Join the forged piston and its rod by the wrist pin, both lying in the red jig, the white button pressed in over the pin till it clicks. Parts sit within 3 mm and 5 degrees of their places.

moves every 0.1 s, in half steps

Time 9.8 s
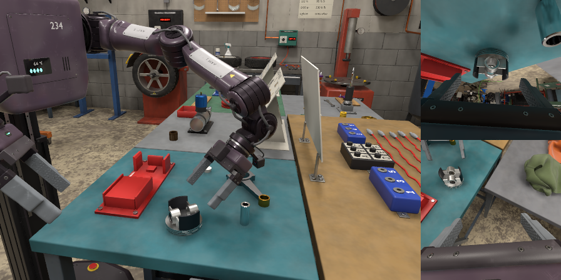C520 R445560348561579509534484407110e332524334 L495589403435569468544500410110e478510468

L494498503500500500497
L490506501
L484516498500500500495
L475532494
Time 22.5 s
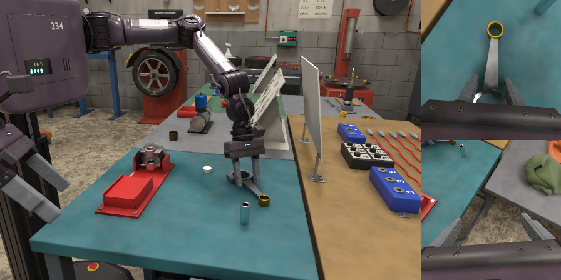C520 R445560348561579508534484407110e332525334 L530605442512594468406500465046e484500518

L500506500
L498502500500500500497
hold
L498498502
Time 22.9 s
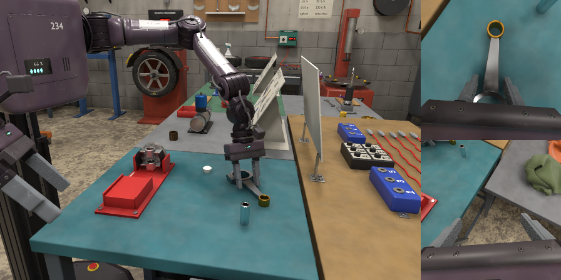C520 R445560348561579508534484407110e332525334 L530606442512594468406500466046e484501517

hold
hold
hold
hold
L498498502500500500469
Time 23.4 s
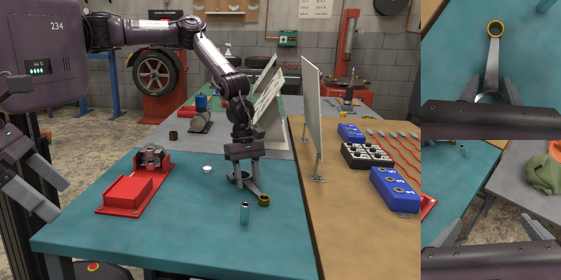C520 R445560348561579508534484407110e332525334 L530606442512594468406500465043e484501517

hold
hold
hold
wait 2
L498486502498498500500
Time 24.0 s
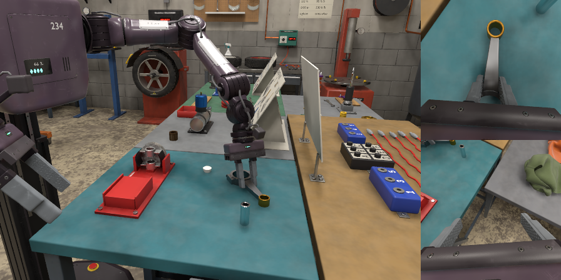C520 R445560348561579508534484407110e332525334 L530606442512594468406500465028e484501517

L496472502498492502500
L488448497498480502500
L474434496500468504500
L455434496501456506500
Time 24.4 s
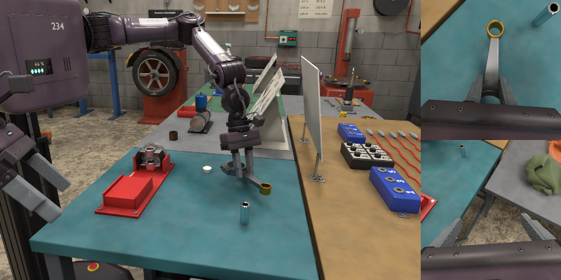C520 R445560348561579508534484407110e332525334 L527598442514594470412498452028e483498521

L445448495499450506500e495484513
L441460496499448506500e498488502
L441464496499446508500e501490492
L441464496499446508500e503490486
